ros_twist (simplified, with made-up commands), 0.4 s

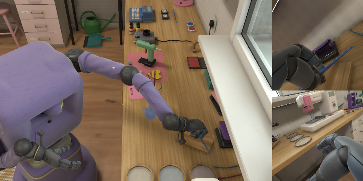R 453 -40 65, 20 84 -51, 98 -22 2, 83, tips 17 -11 104, 26 92 107, 7 92 107. L 780 430 66, 12 29 -95, -44 -84 -32, 2, tips 17 -30 105, 26 -48 106, 7 -48 106. Camera 1109 -321 1069, -51 52 -68, 72 70 0

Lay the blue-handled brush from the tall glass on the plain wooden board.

right_twist: {linear: {x: 0.000, y: 0.000, z: 0.000}, angular: {x: 0.00, y: 0.00, z: 0.00}}
right_gripper: {position: 0.083}
right_thumb: {thumb_x: 0.000, thumb_y: 0.000, thumb_z: 0.000}
right_index: {index_x: 0.000, index_y: 0.000, index_z: 0.000}
right_middle: {middle_x: 0.000, middle_y: 0.000, middle_z: 0.000}
left_twist: {linear: {x: -0.001, y: 0.002, z: -0.066}, angular: {x: -0.12, y: 0.09, z: 0.00}}
left_gripper: {position: 0.000}
left_thumb: {thumb_x: 0.000, thumb_y: 0.000, thumb_z: 0.000}
left_index: {index_x: 0.000, index_y: 0.000, index_z: 0.000}
left_middle: {middle_x: 0.000, middle_y: 0.000, middle_z: 0.000}
